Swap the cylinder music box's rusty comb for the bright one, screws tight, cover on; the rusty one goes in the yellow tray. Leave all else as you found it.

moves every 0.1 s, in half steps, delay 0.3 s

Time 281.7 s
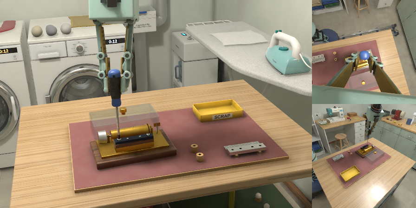C525 R469600512503594467400502497032e554463485

R491504494499422504500
R493504493499432504500
R497504493499452506500
R499504496499478506500
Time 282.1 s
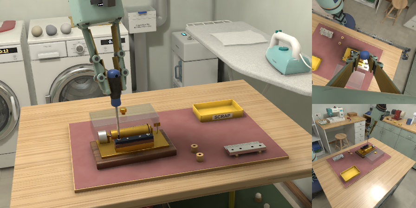C525 R467600511523594475424502435031e544471482

R498504500497494504500
hold
hold
R500500498500504502500
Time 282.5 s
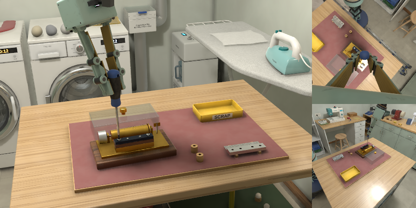C525 R467600511526594479435501424031e541471480

R500496500500506502500
R500492500
R500486500500508500500
R500488500500532498500
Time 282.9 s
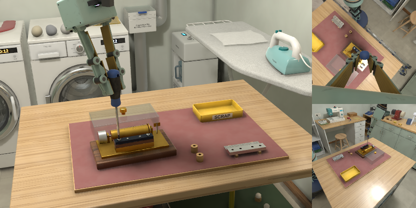C525 R467600511525594479434501425031e542471480

R504492503500560498500
R507496503500586500500
R509496504500602502500
R509498504500608502500
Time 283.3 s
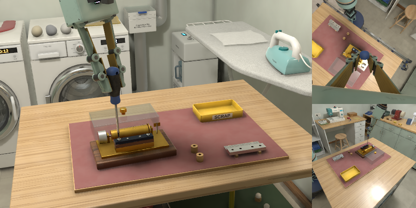C525 R467598511521594474418503442031e545469481

R510498502500610502500
R510498500500608500500
R511496498500604500500
R509496496502598500500
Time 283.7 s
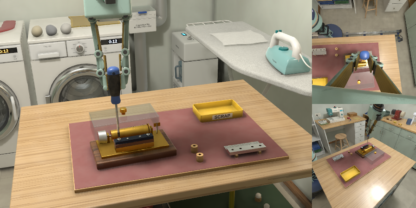C525 R469598511497594467401502517031e558459484

R507496493502590500500
R505498493502582498500
R505500495500574498500
R503500494500566498500
